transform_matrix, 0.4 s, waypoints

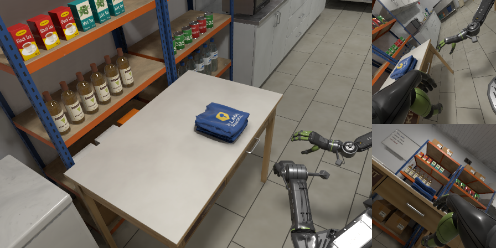R 419 -212 791, 78 11 -62, 61 9 79, 80, tips 15 -1 124, 21 94 125, 4 94 126, -13 95 122, -27 93 107. L 370 132 913, 5 -7 -100, -47 88 -9, 40, tips 14 -20 125, 21 -75 125, 4 -74 125, -13 -75 122, -28 -77 110. Base. Camera 206 924 1872, 49 -59 -64, -82 -57 -10
right matrix: -0.141 0.610 0.780 0.419 0.990 0.093 0.107 -0.212 -0.007 0.787 -0.617 0.791; gripper: 0.080; thumb: 0.015 -0.001 0.124; index: 0.021 0.094 0.125; middle: 0.004 0.094 0.126; ring: -0.013 0.095 0.122; little: -0.027 0.093 0.107
left matrix: -0.880 -0.472 0.046 0.370 -0.474 0.878 -0.072 0.132 -0.006 -0.086 -0.996 0.913; gripper: 0.040; thumb: 0.014 -0.020 0.125; index: 0.021 -0.075 0.125; middle: 0.004 -0.074 0.125; ring: -0.013 -0.075 0.122; little: -0.028 -0.077 0.110
base: 0.000 0.000 0.000

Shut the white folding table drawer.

done
